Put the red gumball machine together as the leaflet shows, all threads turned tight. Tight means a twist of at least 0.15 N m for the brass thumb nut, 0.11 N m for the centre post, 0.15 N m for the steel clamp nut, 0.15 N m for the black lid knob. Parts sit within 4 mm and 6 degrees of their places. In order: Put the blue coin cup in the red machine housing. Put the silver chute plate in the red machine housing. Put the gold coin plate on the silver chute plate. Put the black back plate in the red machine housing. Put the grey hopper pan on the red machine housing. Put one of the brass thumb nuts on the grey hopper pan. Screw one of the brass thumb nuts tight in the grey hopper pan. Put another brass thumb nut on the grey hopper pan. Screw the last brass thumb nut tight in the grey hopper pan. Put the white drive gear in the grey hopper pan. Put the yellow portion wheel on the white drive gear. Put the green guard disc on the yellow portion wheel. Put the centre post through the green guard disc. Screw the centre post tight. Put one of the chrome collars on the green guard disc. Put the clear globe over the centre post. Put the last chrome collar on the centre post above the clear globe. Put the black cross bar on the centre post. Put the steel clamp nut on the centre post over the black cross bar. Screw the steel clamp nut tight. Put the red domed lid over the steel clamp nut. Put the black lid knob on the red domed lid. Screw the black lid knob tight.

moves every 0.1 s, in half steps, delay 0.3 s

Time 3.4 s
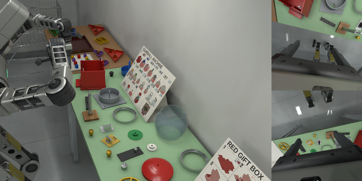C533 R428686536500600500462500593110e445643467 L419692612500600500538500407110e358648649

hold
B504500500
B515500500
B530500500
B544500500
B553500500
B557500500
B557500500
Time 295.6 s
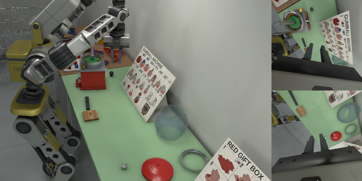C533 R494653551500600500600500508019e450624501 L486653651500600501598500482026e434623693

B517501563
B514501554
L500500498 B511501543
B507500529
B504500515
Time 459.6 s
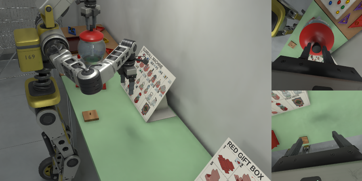C533 R503689549500600500537500407101e469644487 L447660663500600500545500589038e397614715

L500500500498388500500e486478489
L500500500498386500500
L500498498500394500500
L500500500500434500500
L500500500
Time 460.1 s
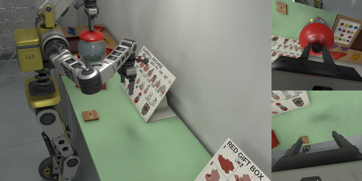C533 R503689549500600500537500407101e469643487 L447660663500600499444501583038e394609712

hold
hold
L500500500500500500462
hold
hold
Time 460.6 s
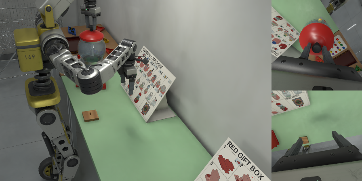C533 R503689549500600500537500407101e469643487 L447660663501600499416501554038e393607711

hold
L500500500500526500500
L500500500500570500500e507510507
L500500500500600500500
L500500500502608500500
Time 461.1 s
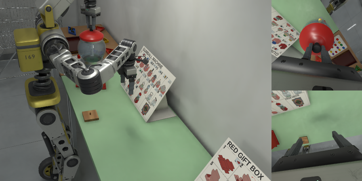C533 R503689549500600500537500407101e469643487 L447660663500600499420501560028e393608712

L500500500502610498500e510520508
L500500500502610498500
L500500500502610500500
L500500500502610500500e512516508
L500500500502610500500
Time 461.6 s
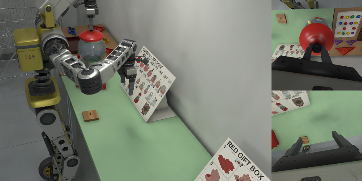C533 R503690549500600500537500407101e469644487 L447660663501600499507501600028e396613714

L500500500502612498500
L500500500502612498500e509516504
L500500498502610498500
L500500498502610498500
L500500498502610498500e509516506
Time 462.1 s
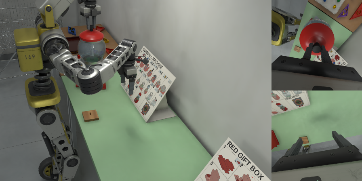C533 R503690549500600500537500407101e469643487 L447660663500600499590501543028e399618717

L500500498499610496500
L500500498499612496500e507516505
L500500498499612496500
L500500498499610496500
L500500498498604498500e507516503
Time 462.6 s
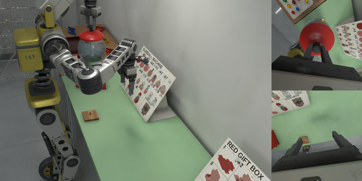C533 R503689549500600500537500407101e469643487 L447660663500600500583500444028e403623718

L500500498498594498500
L500500498498582498500
L500500500498574500500
L500500500498566500500e504508501
L500500500500560500500
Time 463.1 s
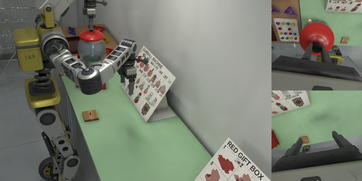C533 R503689549500600500537500407101e469644487 L447660663501600500506500400028e406627718

L500500500500556498500
L500500500500552500500
L500500500500540500500
hold
L500500500500508500500
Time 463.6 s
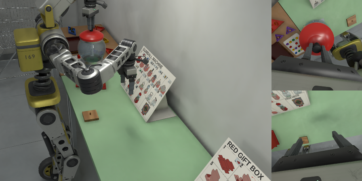C533 R503689549500600500537500407101e469643487 L447660663500600499454499411028e407630719

hold
hold
L500500500500502500513
hold
hold
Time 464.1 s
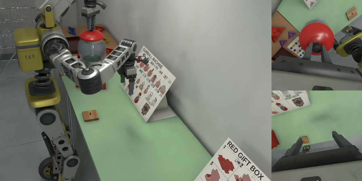C533 R503689549500600500537500407101e469643487 L447660663500600499447499415028e408631719

hold
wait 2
L500480500500500500540
L498458500500500500540
L499440504500492500540e498468490
L499434515500482500536e490462490
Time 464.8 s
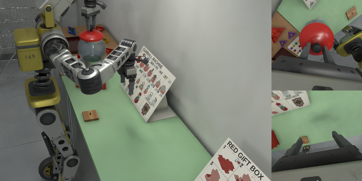C533 R503689549500600500537500407101e469643487 L447660663500600499446499416041e408630718

L498460529500464500500e471470498
L496494544500446500500e455490509
L494512550500440500500e449500512
L494520550500438502500e449502512
L495524548500438502500e456510513
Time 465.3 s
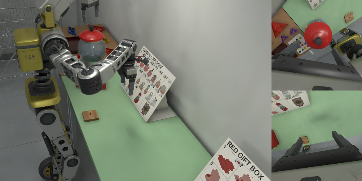C533 R503690549500600500537500407101e469644487 L447647668500600499464499407110e402623718

L495528548500440500500e462522514
L496530550500440500500e464526513
L496532550500440500500e465526511
L495534548502440500500e467524509
L495534548502438502500e469524508
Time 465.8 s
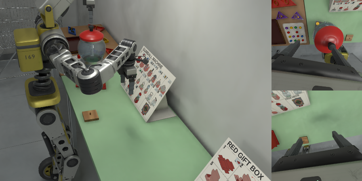C533 R503689549500600500537500407101e469643487 L445653681500600499522499403110e390627721

L495534548500438502500e471522506
L496534550500440500500
L496532550500440500500
L495532548500440500500
L495534548502440500500
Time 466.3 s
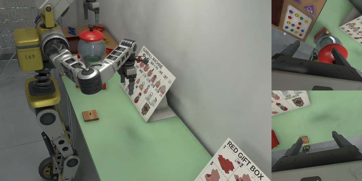C533 R503690549500600500537500407101e469643487 L444663695500600499573500431110e381634723

L495534548502438500500
L495534548500438500500
L495534548500440500500
L496534550500440500500
L496534550500440500500
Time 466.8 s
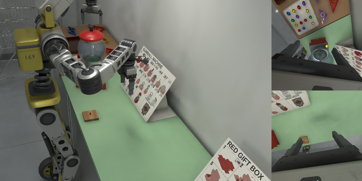C533 R503689549500600500537500407101e469643487 L442672708500600500599500483110e375640724

L495534548500440500500
L495532548500440500500
L497530545502442500500
L496530542502448502500
L497526535500456500500
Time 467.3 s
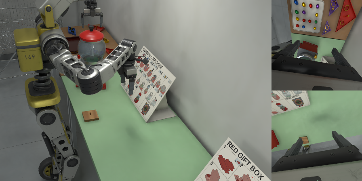C533 R503689549500600500537500407101e469643487 L441682722500600499591501540110e371644723

L498520529500464500500
L498514521500474500500
L498508513502484500500
L499504506502492500500
hold
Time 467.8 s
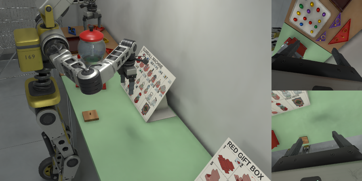C533 R503689549500600500537500407101e469643487 L440688732500600499566501575110e370645723

hold
hold
hold
hold
hold
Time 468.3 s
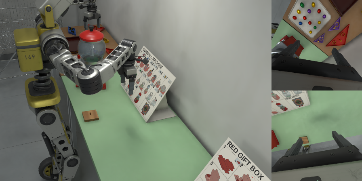C533 R503689549500600500537500407101e469643487 L440689733500600500562500579110e369646723

hold
hold
hold
hold
hold
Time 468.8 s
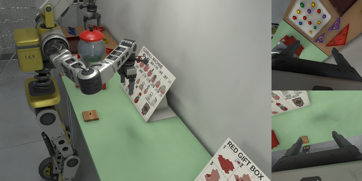C533 R503689549500600500537500407101e469643487 L440689733500600500562500579110e369646723

done
